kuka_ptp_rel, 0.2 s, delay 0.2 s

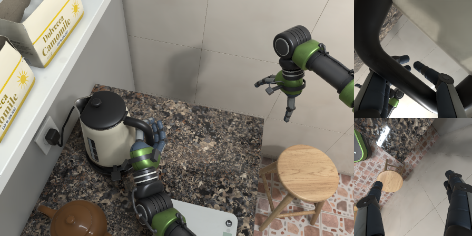R joints 0 41 44 0 -114 0, 672 -221 71, 18 0 -98, 98 0 18, 126, tips 0 -75 146, 12 74 147, -12 74 147. L joints 10 20 48 -28 51 -108, 751 188 151, 76 -64 -13, 48 42 77, 6, tips 0 9 143, 12 -16 146, -12 -11 145. Torso joints 796. Camera 351 380 869, 45 -30 -84, -53 -85 3

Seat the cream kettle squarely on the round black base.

R: PTP_REL {A1 0.00, A2 -0.04, A3 0.08, A4 0.00, A5 -0.03, A6 0.00}
L: PTP_REL {A1 0.00, A2 0.76, A3 -2.22, A4 0.51, A5 1.29, A6 -0.87}
L: GRIP(6.2)
